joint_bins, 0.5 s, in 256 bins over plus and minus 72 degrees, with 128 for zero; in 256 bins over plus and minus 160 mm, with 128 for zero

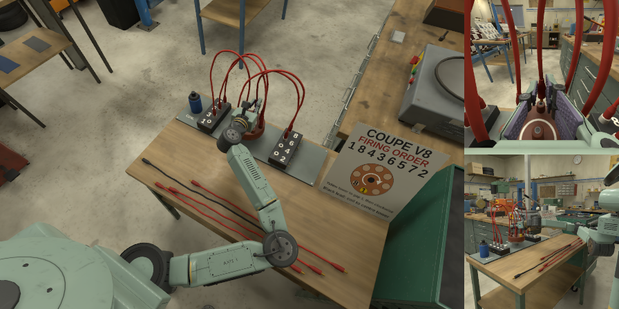R joints 53 92 -78 114 -152 60 70, 908 48 168, 97 10 -23, 10 -99 0, 14. Torso joints 518. Base. Camera 320 -214 851, 42 27 -86, 53 -85 -1

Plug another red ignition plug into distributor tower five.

128 125 126 129 123 128 129 0 128 128 128 128
